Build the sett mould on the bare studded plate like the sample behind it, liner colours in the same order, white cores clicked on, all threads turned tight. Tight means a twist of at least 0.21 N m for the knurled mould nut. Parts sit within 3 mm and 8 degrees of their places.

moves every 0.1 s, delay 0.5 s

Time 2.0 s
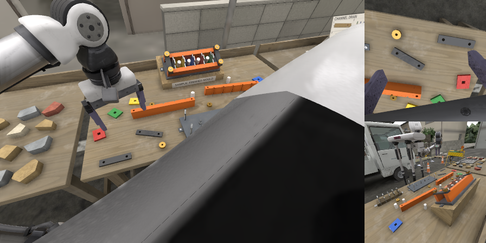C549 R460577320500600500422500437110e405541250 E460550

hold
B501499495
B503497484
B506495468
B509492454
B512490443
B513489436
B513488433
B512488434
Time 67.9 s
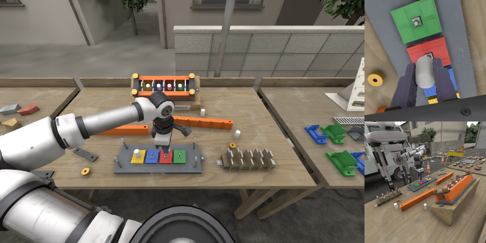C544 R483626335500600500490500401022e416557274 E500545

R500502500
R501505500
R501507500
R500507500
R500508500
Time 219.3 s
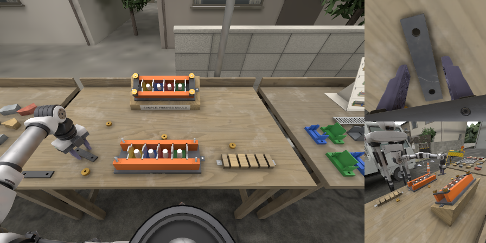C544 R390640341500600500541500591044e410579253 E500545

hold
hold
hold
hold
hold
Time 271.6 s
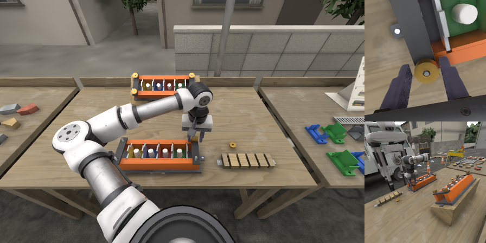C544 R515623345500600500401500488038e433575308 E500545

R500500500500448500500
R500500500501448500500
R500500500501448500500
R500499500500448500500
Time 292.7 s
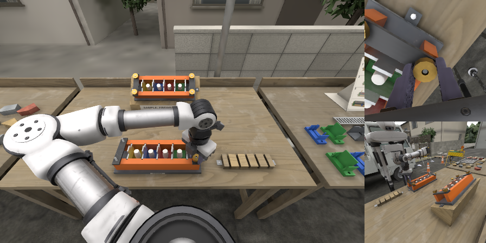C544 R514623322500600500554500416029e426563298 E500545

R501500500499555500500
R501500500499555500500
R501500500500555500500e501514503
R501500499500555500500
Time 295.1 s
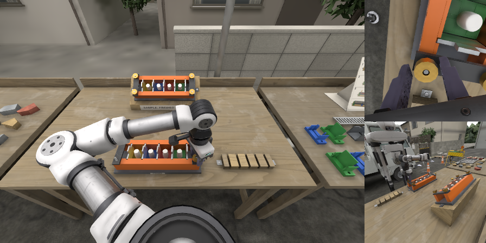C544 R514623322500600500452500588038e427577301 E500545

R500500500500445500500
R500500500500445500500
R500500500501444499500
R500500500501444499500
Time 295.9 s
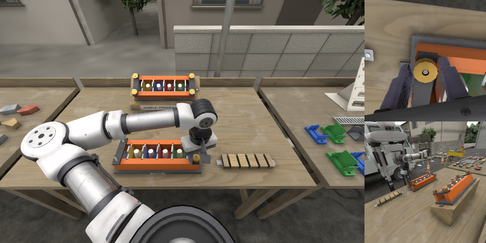C544 R514623323500600500414500448038e426566299 E500545

R500500500500445500500
R500500500500445500500
R500500500501445500500
R500499500501445500500
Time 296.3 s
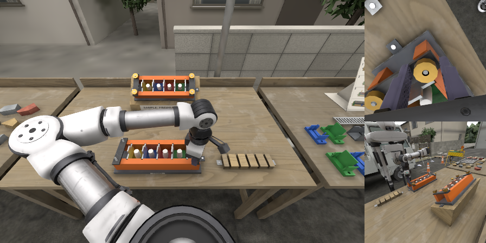C544 R514623322500600500480500402038e427560298 E500545

R500499500500445500500
R500500500500444500500e499500500
R500500500500444500500e497503500
R500500500501445500500e499498499
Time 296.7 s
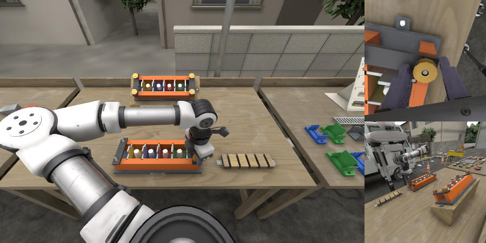C544 R514623323500600500559500419038e428553297 E500545

R500500500501445500500e499503500
R500500499500448500485
R500500500500466500500
R500500500500486500500e500498500
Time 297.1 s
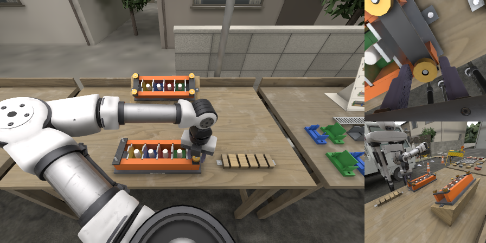C544 R514623322500600500599500489038e429550296 E500545

hold
hold
R500501500500500500500
R500501500500500500495
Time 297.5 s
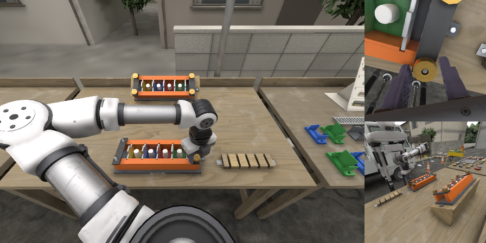C544 R514623322499600500579500561038e429548296 E500545

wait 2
R500501500500521500500
R500501500500543500500
R500501500500551500500
R500501500500552500500e496518503
R500501500500552500500
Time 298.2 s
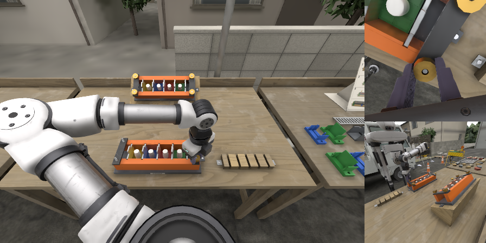C544 R514623322500600500575500566027e429549296 E500545

R500501501500552500500
R500501501500553500500
R500501501500553500500e500517504
R501501501500552500500
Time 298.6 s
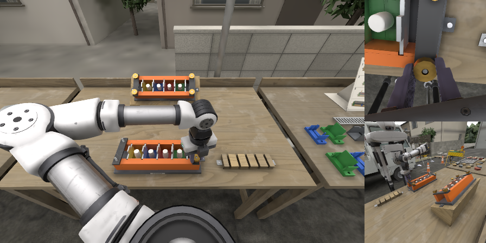C544 R514623322500600501599500513027e427555297 E500545

R501501500500552500500
R501501500500552501500
R501501500500552501500e501516505
R501501500499552500500
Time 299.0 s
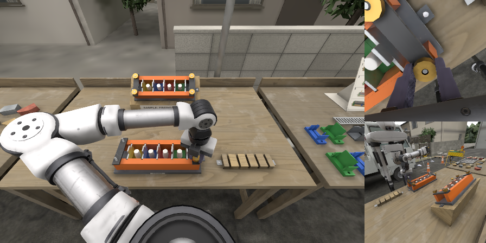C544 R514623322500600501580500440027e426562298 E500545

R501501500499552500500
R501501500500553500500
R501501500499553500500
R501501500499552500500
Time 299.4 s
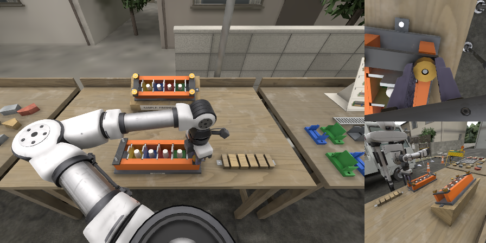C544 R514623322500600501516501401027e426568299 E500545

R501501499500552500500
R501501499500552500500
R501501499499552500500e502514504
R501501499499552500500e502502502
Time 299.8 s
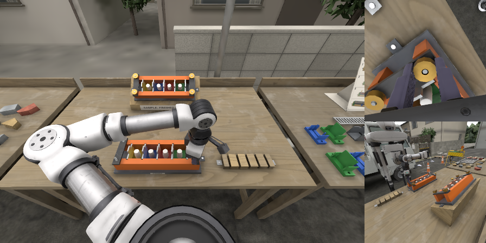C544 R514623323500600500442500418027e426572300 E500545

R501501499499552501500e499488500
R501501499500552501500
R500501499500552500500
R500501499499552500500
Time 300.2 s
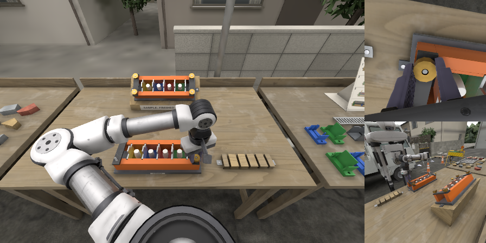C544 R514623323500600500402500481027e427577301 E500545

R500501499499549501511
R500501499500531500500
R500501499500511500500
hold
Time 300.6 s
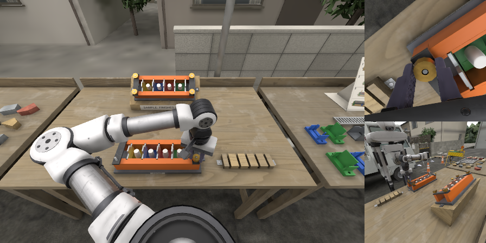C544 R514623323500600500416500555027e427575301 E500545

R500500500500497500500
R500500500500478500500
R500500500500459500500
R500499500500450500500
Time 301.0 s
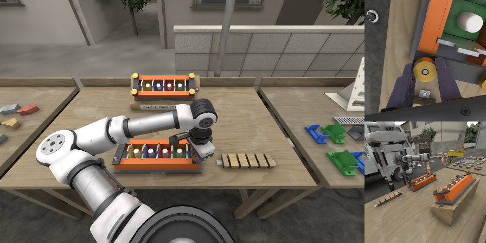C544 R514623322500600500458500591038e427578301 E500545

R500500500500448500500
R500500501500448500500
R500500501500448500500
R500500500500448500500
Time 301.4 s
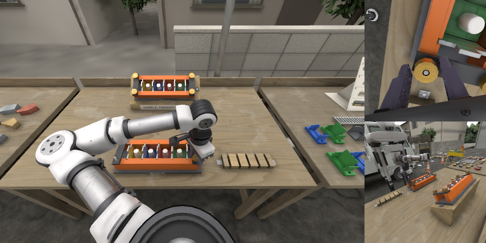C544 R514623322500600500440500580038e427576301 E500545

R500500500500448499500e499493497
R500500500501448499500
R500500500501448500500
R500500500500448500500
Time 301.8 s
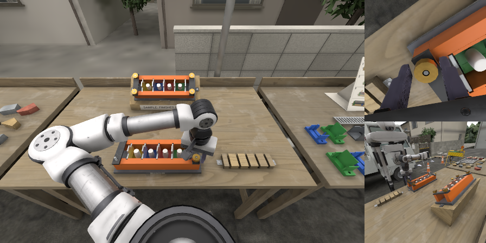C544 R514623323499600500401499515038e427571301 E500545

R500500500500448500500
R500500500500448500500
R500500500500448500500
R500500500500448499500
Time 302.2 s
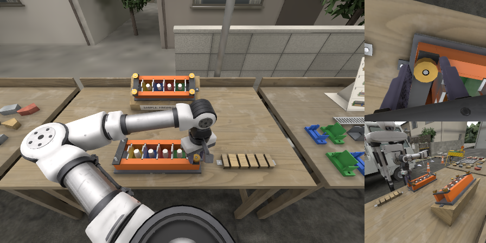C544 R514623323500600500419500441038e426567299 E500545

R500500500501448499500
R500500500500448500500
R500500500500448500500
R500500500500448500500
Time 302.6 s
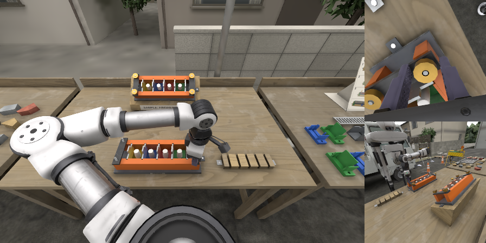C544 R514623323500600500484500401038e427561299 E500545

R499500499500448500500e502487497
R500499500500448500500
R500500500501448500500e503489498
R500500500501448500500e500502500
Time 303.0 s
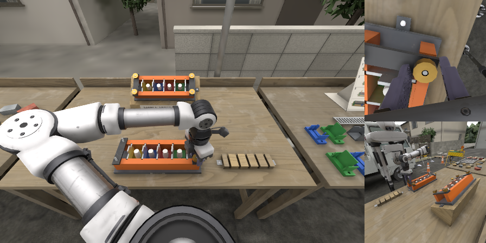C544 R514623323500600500558500419038e428554297 E500545

R500500500500452500485
R500500500500468500500
R500500500500486500500
hold
